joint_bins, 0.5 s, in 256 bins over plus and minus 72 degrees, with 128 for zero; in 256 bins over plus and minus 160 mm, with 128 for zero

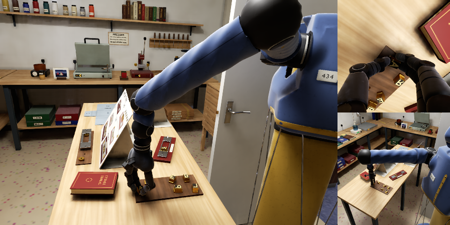R joints 101 2 125 110 50 0 -89, 550 -639 35, -2 -5 -100, -33 -94 5, 16, tips 0 -20 176, 15 14 176, -15 23 178. Torso joints 820. Base. Camera 1184 -284 624, -87 -35 -35, -39 92 6

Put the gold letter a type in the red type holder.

138 131 125 140 129 122 128 0 128 129 128 128 127 128 128 126 127 127 128 128 128
